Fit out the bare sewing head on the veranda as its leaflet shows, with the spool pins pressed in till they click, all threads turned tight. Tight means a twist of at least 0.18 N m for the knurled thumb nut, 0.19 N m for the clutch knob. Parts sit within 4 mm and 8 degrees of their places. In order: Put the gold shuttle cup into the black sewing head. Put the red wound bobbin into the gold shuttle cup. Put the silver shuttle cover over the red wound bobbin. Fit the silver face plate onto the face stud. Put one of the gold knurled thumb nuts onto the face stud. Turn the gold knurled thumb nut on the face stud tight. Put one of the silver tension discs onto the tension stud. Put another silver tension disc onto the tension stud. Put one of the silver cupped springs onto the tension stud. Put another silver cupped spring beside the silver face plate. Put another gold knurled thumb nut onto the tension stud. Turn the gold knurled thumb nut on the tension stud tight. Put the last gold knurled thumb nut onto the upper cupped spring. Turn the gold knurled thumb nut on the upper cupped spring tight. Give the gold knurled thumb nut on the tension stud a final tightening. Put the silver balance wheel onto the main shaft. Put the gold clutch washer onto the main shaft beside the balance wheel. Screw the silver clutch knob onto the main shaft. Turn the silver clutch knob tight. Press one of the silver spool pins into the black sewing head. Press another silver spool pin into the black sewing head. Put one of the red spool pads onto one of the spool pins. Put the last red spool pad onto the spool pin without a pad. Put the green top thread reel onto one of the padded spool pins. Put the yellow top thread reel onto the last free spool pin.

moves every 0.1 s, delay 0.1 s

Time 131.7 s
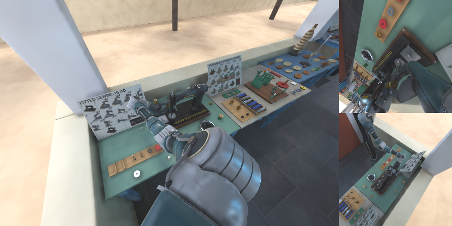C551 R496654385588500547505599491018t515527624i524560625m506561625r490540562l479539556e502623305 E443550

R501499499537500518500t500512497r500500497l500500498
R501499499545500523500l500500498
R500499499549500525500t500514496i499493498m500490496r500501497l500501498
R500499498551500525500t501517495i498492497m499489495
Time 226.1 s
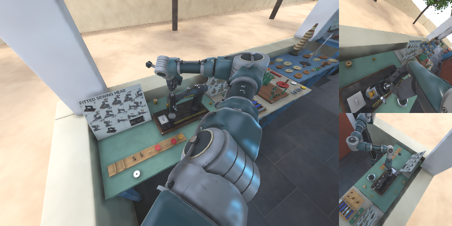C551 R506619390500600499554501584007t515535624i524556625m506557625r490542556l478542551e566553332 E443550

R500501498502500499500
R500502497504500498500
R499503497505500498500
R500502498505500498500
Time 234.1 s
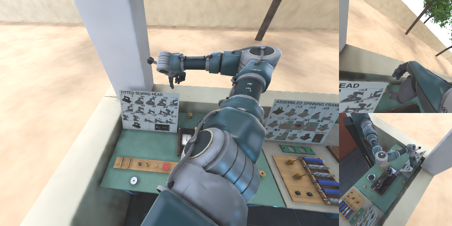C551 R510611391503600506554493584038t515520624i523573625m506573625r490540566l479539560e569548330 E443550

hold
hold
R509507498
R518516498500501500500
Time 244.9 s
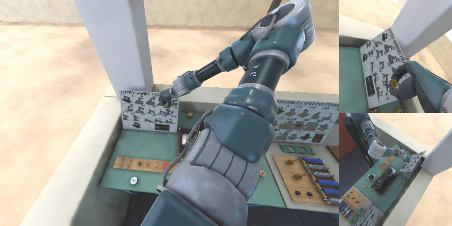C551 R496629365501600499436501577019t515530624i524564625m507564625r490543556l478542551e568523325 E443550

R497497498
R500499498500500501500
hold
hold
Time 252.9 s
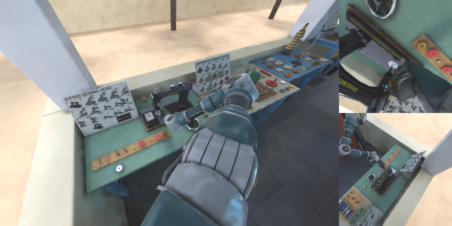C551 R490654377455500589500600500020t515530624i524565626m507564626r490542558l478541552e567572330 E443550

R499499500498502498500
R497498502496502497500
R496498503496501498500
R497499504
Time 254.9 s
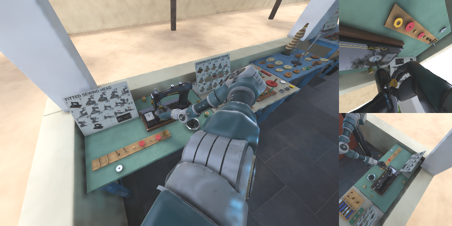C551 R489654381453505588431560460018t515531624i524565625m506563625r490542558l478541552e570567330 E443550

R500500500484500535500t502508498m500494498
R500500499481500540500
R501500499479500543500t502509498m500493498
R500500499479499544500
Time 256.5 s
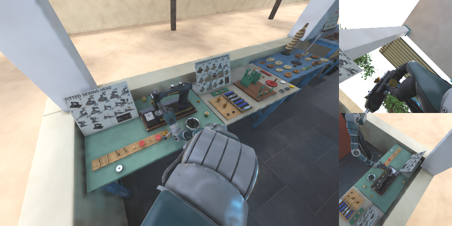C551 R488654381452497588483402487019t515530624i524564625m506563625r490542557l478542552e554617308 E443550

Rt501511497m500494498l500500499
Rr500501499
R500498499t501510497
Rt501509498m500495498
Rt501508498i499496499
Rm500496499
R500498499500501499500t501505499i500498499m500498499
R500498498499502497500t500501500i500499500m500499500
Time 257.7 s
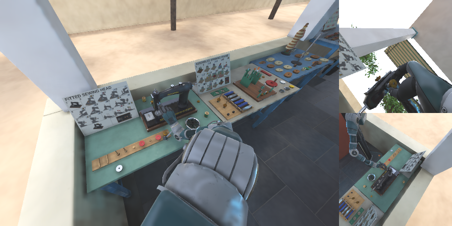C551 R488654381455501590466407484023t515527625i524565625m506564625r490543556l478542551e558614309 E443550

R501499499524500452500t500495499i500505500m500506500r500498502l500499502
R501499499526499449500t500496500r500499503l501498503
R500499498525499448500r500498507l501498506
R500499498525500448500l501500504e517446520
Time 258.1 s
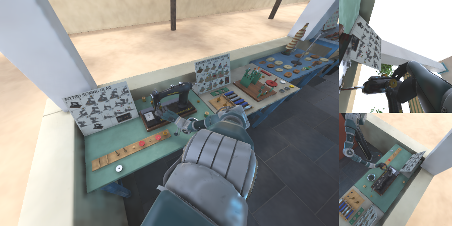C551 R488654381456500590418459460032t515523624i524571625m506570625r490542559l478540554e568598317 E443550

R500499499525500450500r500500504l500500502
R500499499522499455500m501501500r500500502l500500502
R500499499520500459500r500500502
R500499498517500464500
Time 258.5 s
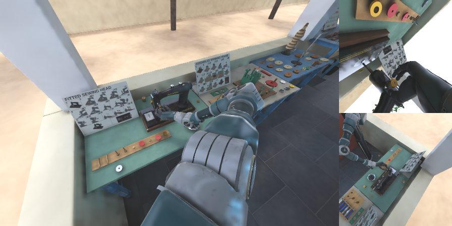C551 R489654381456500590415533458033t515523625i524571625m506571625r490541564l478540558e572578324 E443550

R500499498515499469500l501500501
R500498499514499472500r500499501
R500498499513500473500
R500498499513501474500l500500501
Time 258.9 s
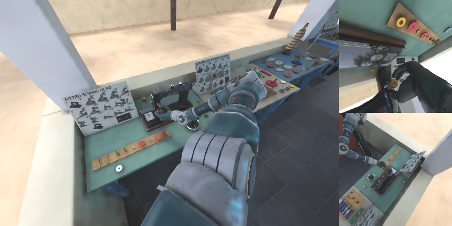C551 R489654381455501589444577471033t515523625i524571625m507571625r490540566l479539559e570567329 E443550

R500499499513500474500
R500499499513500473500
R500499498514500473500
R500500498516500469500
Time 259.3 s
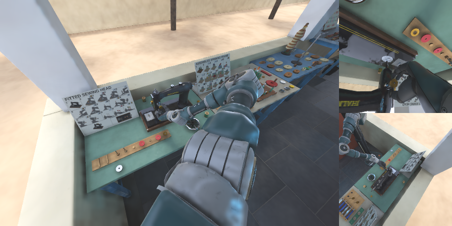C551 R489653381455500589472595486033t515523625i524571625m507571625r490540566l479539560e569568330 E443550

R500500498517500464500
R500500498519500461500
R500500499522501456500
R500500499525501451500
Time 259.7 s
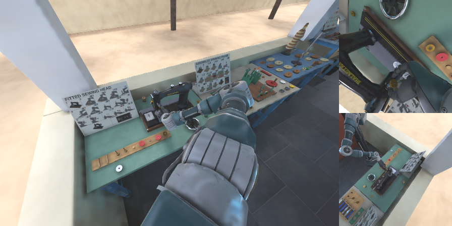C551 R488654381454501589523597511033t515523625i524571625m507571625r490540566l479539560e566578329 E443550

R500499499526501448500
R500499499526501447500
R500498499527501448500
R500498498527500448500
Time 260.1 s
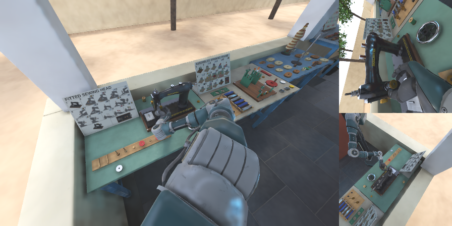C551 R488654381454502589583538541033t515523625i524571625m507571625r490540566l479539560e553600325 E443550

R501499498527500448500
R501499498527500449500
R500499499527500449500
R499499500525500453500
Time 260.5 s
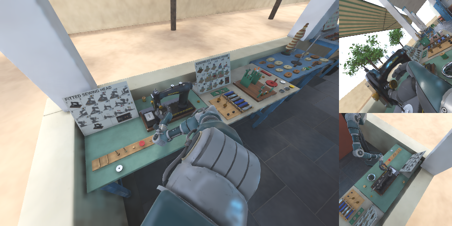C551 R488654381455502589580457541033t515523625i524571625m507571625r490540566l479539560e544607323 E443550

R499499500515500471500
R500499498506500490500
hold
hold
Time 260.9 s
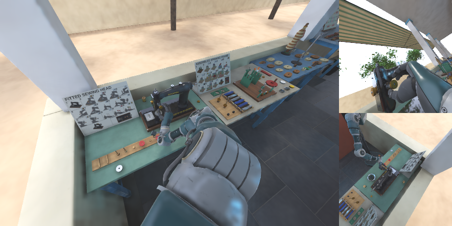C551 R487653381455500589566432533033t515523625i524571625m507571625r490540566l479539560e542608322 E443550

hold
hold
R501500499
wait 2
Rt500501500
Rt500506500i500495500m500496500
R500500499499500502500
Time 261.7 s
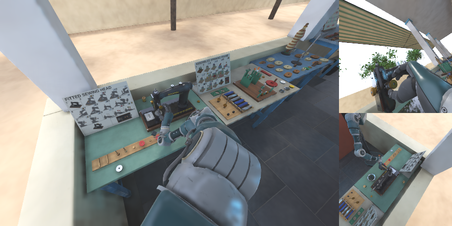C551 R488654381455500589566433534033t515523625i524571625m507571625r490540566l479539560e542608322 E443550

R500500499493500514500t500505500i500495500m500496500
R500499499486500528500t500505500i500495500m500495500
R501498499480500540500t500502500i500495500e511490504
R501498499477500547500t500500499i500495500m500495500
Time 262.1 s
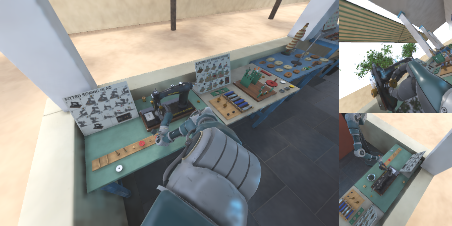C551 R488654381455501589581458541022t514528625i524564626m507565625r490540566l479539560e544607323 E443550

R501499499475500550500t501500499i499500500m500495500
R501499499475500551500t501504499i499499500m499500500
R501499499475500551500t502513498i499495499m499498499r500500499l500500499
R500498499475500551500t503521495i499491497m499494497r500500497l500500497
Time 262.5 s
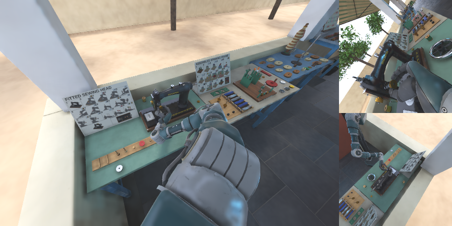C551 R488654381455500589583536542021t514527624i523563626m506563626r490540566l479539560e554599325 E443550

R501499499474499551500t503525492i499489496m500491496l501500497
R501499499475499551500t504523493i498489496m500490496r500500497
R501499499476499549500i498488496r500500497l501501498
R501499499476499547500l501500498
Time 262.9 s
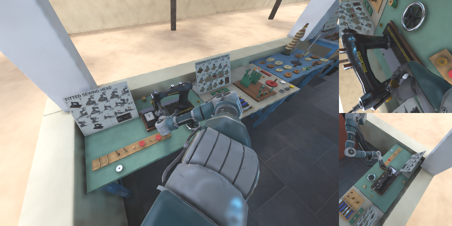C551 R488654381455500589533593516017t513530624i524561625m506563625r490540563l479540557e565582328 E443550

R501499499479499541500r500500497l500500498
R501499500483499534500m499489495r500500497l500500498
R501499500486499530500
R501499500486500529500i497488496r500501497l500501498e508490497
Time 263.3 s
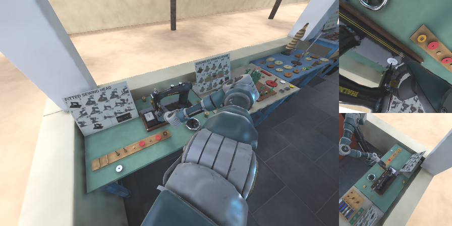C551 R488654381456500590483598491017t513530624i525562625m506563625r490540560l479540554e568571329 E443550

R501499499486500528500
R501500499487500527500
R501500499487500527500r500501499l500501499
R502499499487500527500
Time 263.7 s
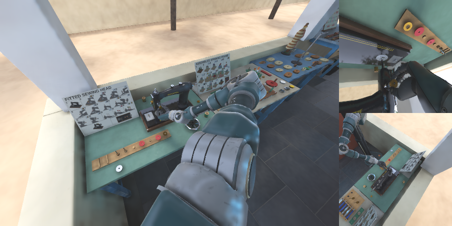C551 R489654381456501590443577471017t514530625i524562626m505563625r490541557l478541552e573571326 E443550

R502499499487500528500
R501499499486500529500t504521493r499502499l500500499e501516494
R501499499486500530500e494514500
R501499500482500538500
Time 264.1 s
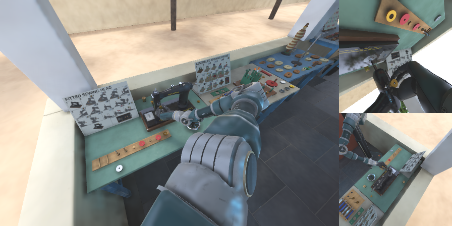C551 R489654381456501590419541459017t514531624i524562626m505563625r490542556l478542551e574577323 E443550

R500499499478500547500i497486495
R500499499475500551500
R500499499475500552500
R500499499475500553500
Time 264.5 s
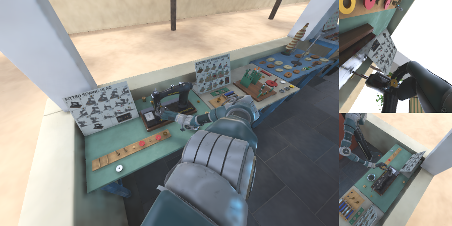C551 R488655381455502589414471458017t515531624i524563626m505563625r490543556l478542551e570596317 E443550

R500499498475501553500
R500499498475501552500
R500499499476501550500
R501499498484501533500
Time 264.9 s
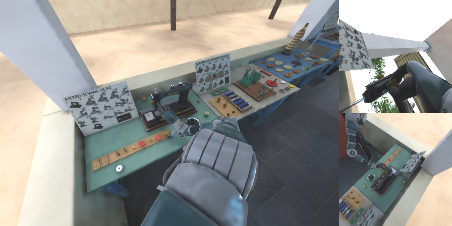C551 R488654381455502589453414478017t515531625i524563626m505562625r490543556l478542551e562611310 E443550

R501499498494501514500
hold
Rt501521493m501490496
Rt501517495i498488496m500492497
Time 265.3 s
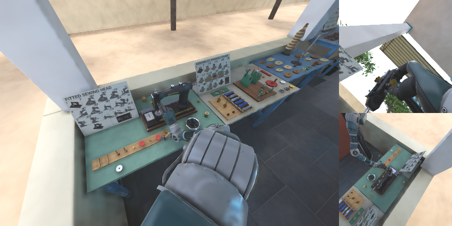C551 R488654381455501589481402491017t516531625i524563626m505562625r489543556l478542551e557617306 E443550

R501499498501500498500t500507498i499495499m500497499
R501499498502500495500t500499500i500501500m499500500
R501499498506500487500t500499500i500501500m500501500
R501499498511500478500t500499500i500502500m500502500
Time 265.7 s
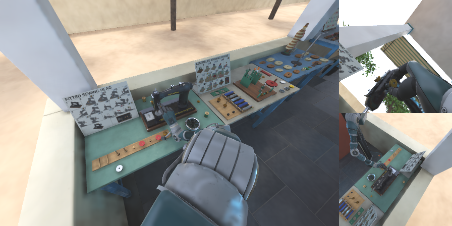C551 R488654381455501589477403489020t516529625i524564626m505563625r490543556l478542551e557616307 E443550

R501499498517500465500t500498500i500502500m500503500
R500499498522500454500t500495500i500505500m500505500r500500501l500500501
R500499498525500449500t499494500i500506499m500507500r500498504l501499504
R500499499526499448500m501504500r500499503l500499503
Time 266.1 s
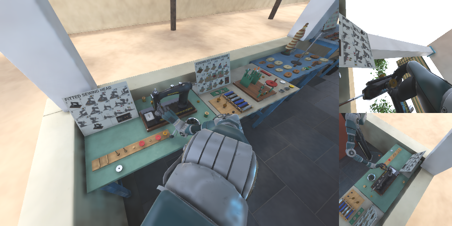C551 R488654381456501590432434468028t516525625i524569626m505567625r490543556l478542551e564606313 E443550

R500499499526499448500t500499499i500502499r500498506l501498505
R500499499525500449500r500500504l500500503
R500499498523500453500i500499500r500500504l500501503
R500499498520500457500r500500502l500500502
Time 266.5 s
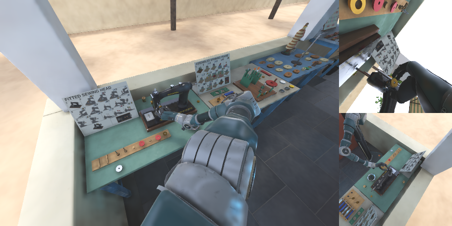C551 R489655381456500590411510457033t515523624i524572625m506570625r490541563l478540556e572585322 E443550

R500498499518499462500r500500502
R500498498516499467500r500500502
R500499498515499471500r500500502l501500501
R500499498514500473500r500499501l501500501
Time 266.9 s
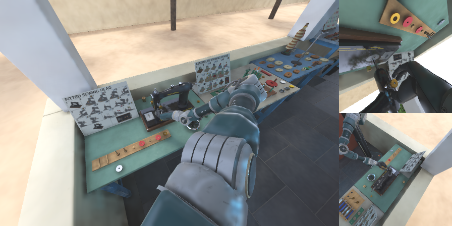C551 R489654381456501590431563465033t515523624i524571625m506570625r490541565l478540558e572571327 E443550

R499498499513500474500
R499498499513500474500l500499501
R500499499513500473500
R500500499513501473500
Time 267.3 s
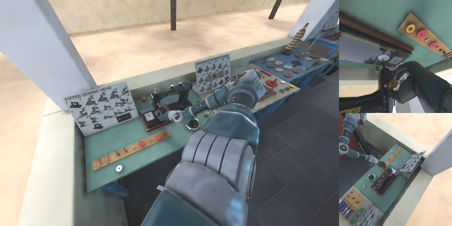C551 R489654381455500589464592482033t515523624i524571625m506570625r490540566l478539560e569568329 E443550

R500500499514501471500
R500500498516500466500l501500500
R500499498518500462500
R500499498521500458500
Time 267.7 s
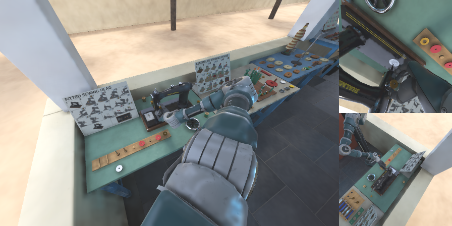C551 R488654381455501589510599504033t515523624i524571625m506570625r490540566l479539560e567577329 E443550

R500499499524500452500
R500500499526500449500
R500499498526501448500
R501499498527501448500
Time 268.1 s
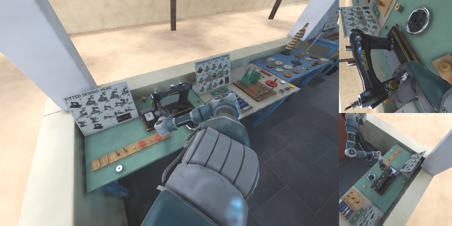C551 R488654381454502589563571532033t515523624i524571625m506570625r490540566l479539560e560591327 E443550

R500499499527501448500
R500499499527500448500
R500499498527500448500
R501499499527500449500
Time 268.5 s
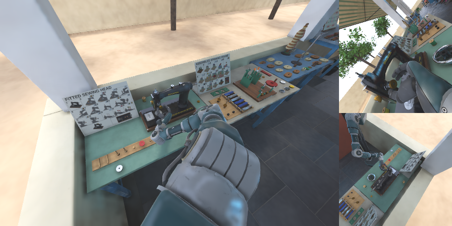C551 R488654381455502589589495546033t515523624i524571625m506570625r490540566l479539560e549604324 E443550

R500499499526500450500
R500499499519500464500
R500499499509500483500
hold
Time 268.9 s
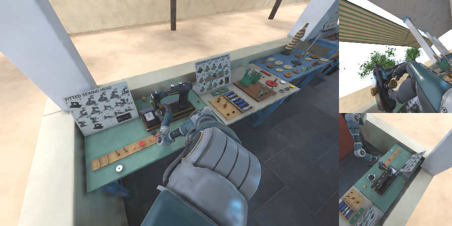C551 R488654381455501589566433534033t515523624i524571625m506570625r490540566l479539560e542608322 E443550

hold
Ri500499500m500499500
R500500498499500503500t500504500i500495500m500495500
R500500498493500514500
R500499498486500528500i500495500m500495500
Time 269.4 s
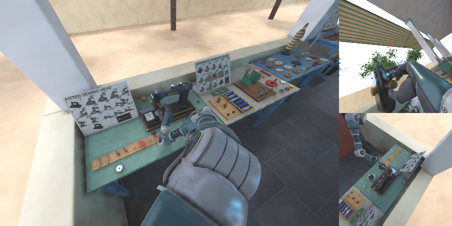C551 R488654381455501589568435535028t515525624i524568625m506568625r490540566l479539560e542608322 E443550

R501498499480500540500t499503500i500495500m500495500
R501499499477500547500t500503500i500495500m500495500
R501499499475500550500t500499500i500495500m500495500
R501499499475500551500t501500500i500499500m500499500
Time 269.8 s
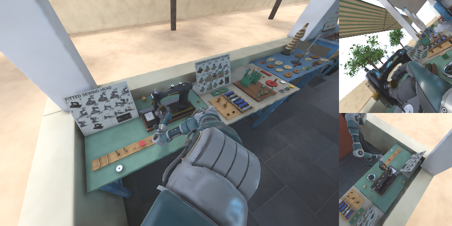C551 R488654381455501589589496545021t515527624i524563626m506563626r490540566l479539560e549604323 E443550

R500499499475500551500t501509498i499497499m500496498r500500499l500500499e525471509
R500499499475500551500t502519495i499494498m499493496r500500497l500500497
R500499499475500551500t502523493i498492497m499490495l501500497
R501499499475500551500t503521494i498492497r500500497
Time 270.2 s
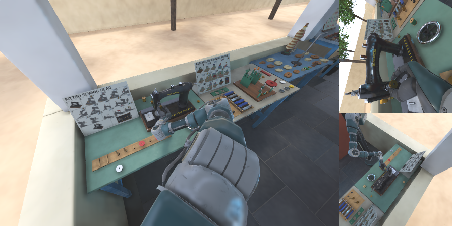C551 R488654381455501589570563535019t514528624i524561625m506562625r490540565l479539559e557595326 E443550

R501499499475499549500i498491497m500489496r500500497l501501497
R501499499476499547500
R501498499480499541500i499490497r500500497l500500498
R501498500484499534500m499488495r500501497l500500498
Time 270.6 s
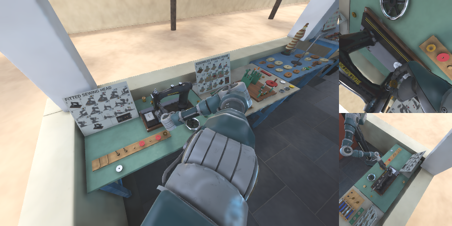C551 R488654381456501590501600500017t514529624i524562625m506562626r490540561l479540555e567574329 E443550

R501499500486499530500
R501499500486499529500e508490497
R501499500487499528500r500501498l500501498
R501499499487500527500
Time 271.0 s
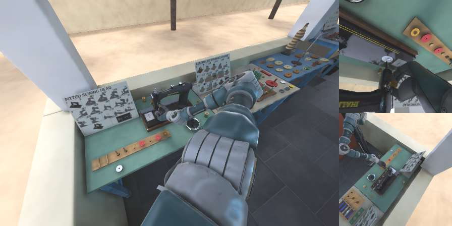C551 R489654381455501589463591481017t514530624i524562625m505562626r490541558l479540553e569569329 E443550

R501499499487500526500
R501499500487500526500r500501499l500501499
R502499500487501527500
R502499500487501528500e501517494
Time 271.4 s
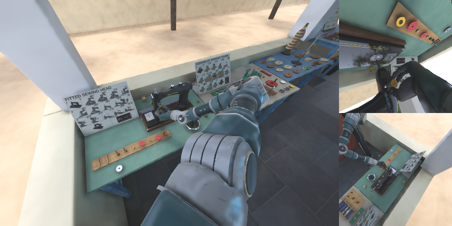C551 R489654381455501589430562464017t514530624i524562625m505562626r490542556l478541551e575574324 E443550

R501499500487500529500e494512501
R501499500483500536500
R501499500479501545500
R501499499476501550500
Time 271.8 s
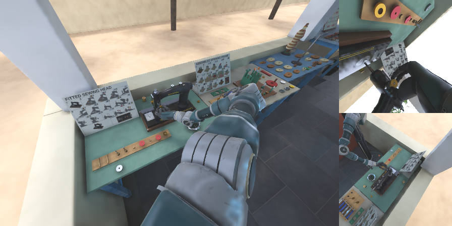C551 R489654381455501589412515456017t514530624i524562626m505562626r490542556l478542551e573584321 E443550

R500499499475500552500i497488496r499501500
R500500499475500553500
R500500499475501553500
R500499499475501552500
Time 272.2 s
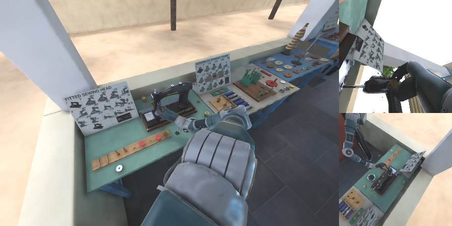C551 R488654381455502589424446463017t515530624i524562626m505562626r490543556l478542551e568600315 E443550

R501499499475501552500
R501499499482501538500
R501499499492501518500
hold
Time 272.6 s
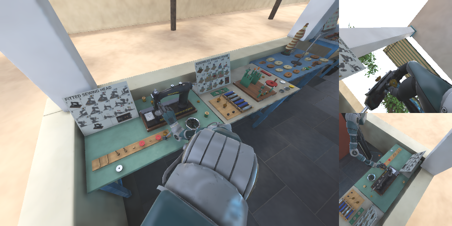C551 R488654381454501589480403491017t516530624i524562626m505561626r489543556l478542551e557616307 E443550

hold
R501499498501501498500t500512496i499492497m500493497
R501499498502501494500t500503499i500498499m500498499
R501499498507500486500t500499500i500501500m500501500
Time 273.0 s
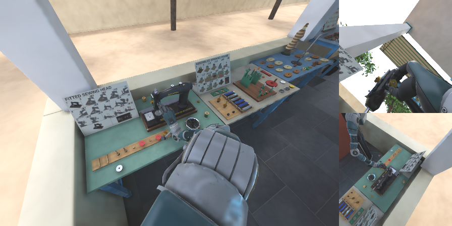C551 R488654381455501589481402491017t516530624i524562626m505561626r489543556l478542551e557617307 E443550

R501500498512500477500t500499500i500502500m500502500
R501500498518500464500t499499500i499502500m500502500
R500499498523500454500t499498500i499501500m500503500
R500499498525500449500t499494500i499505500m500508500r500499502l500499501
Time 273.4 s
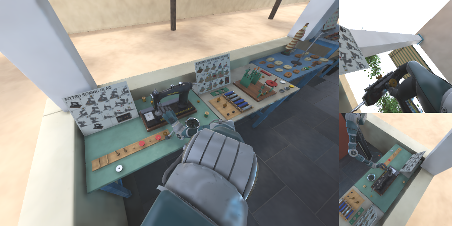C551 R488654381456501590451416477022t516528624i524566626m505564626r489543556l478542551e562610311 E443550

R500499499526500448500t499495500i500506499r500500504l501497503
R500499498526499447500m501505499r500499504l501498505
R500499499525499448500i500501499r501497504e513449519
R500499498522500454500i500499500m501500500r501498504
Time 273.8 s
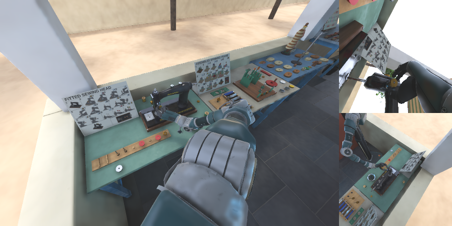C551 R489654381456500590412483457034t515523624i523572625m505571626r490542560l478539554e571589320 E443550

R500498498520500460500r500499505l500501503
R500498498518500464500e502476507
R499499499515500468500l500500502
R499499498513499472500l500500501e501490502
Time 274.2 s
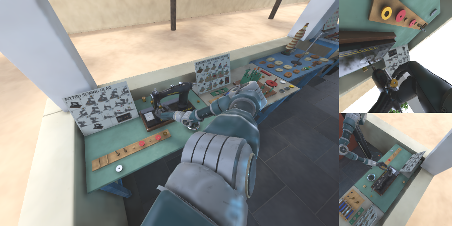C551 R489654382456500590421548462034t515522624i523571625m506571626r490540565l478540558e574575324 E443550

R499498498513499474500
R500498498513500475500l501500501
R500498499513500474500
R500499500514500472500
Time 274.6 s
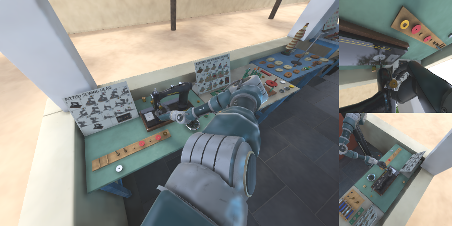C551 R489654381455500589446580473034t515522624i523571625m506571626r490540566l478540559e572570327 E443550

R500499499514500472500l500499501
R500500498515501470500
R500500498517501466500
R500500498518500462500
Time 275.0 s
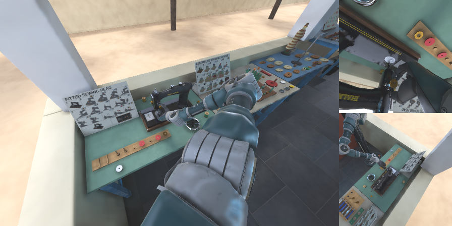C551 R489654381455500589489599495034t515522624i523571625m506571626r490540566l478539560e568574329 E443550

R500499499520500457500
R500500499523501452500
R500500498526501449500
R500499498527500448500
